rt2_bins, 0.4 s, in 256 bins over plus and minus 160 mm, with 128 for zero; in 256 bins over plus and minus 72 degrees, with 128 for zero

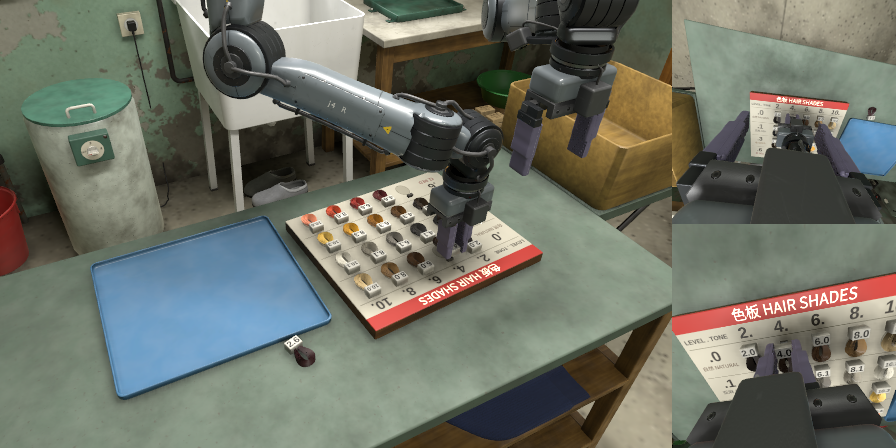R 286 15 856, 0 0 -100, 7 -100 0, 23. L 388 62 1082, 0 0 -100, 0 -100 0, 94. Base. Camera 821 -481 1461, -70 35 -62, 45 89 1

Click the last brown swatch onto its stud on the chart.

0 128 127 122 128 128 128 255 128 128 128 128 128 128 0 128 128 128
